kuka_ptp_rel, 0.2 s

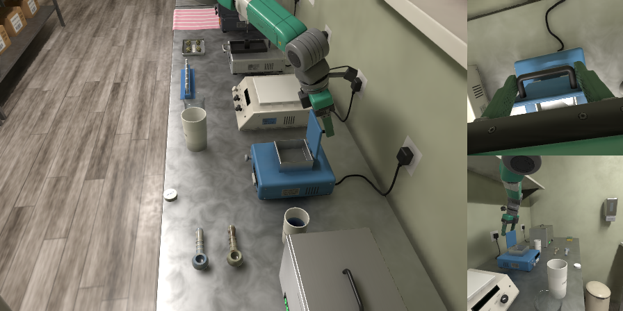R joints 21 80 99 37 -72 -67 -66, 598 -427 212, 36 1 -93, 1 -100 0, 78. Torso joints 472. Camera 293 -1120 771, 6 72 -69, 100 -9 0

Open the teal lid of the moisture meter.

PTP_REL {A1 0.15, A2 -0.03, A3 -0.05, A4 -0.29, A5 -0.07, A6 -0.04, A7 0.12}
GRIP(75.0)
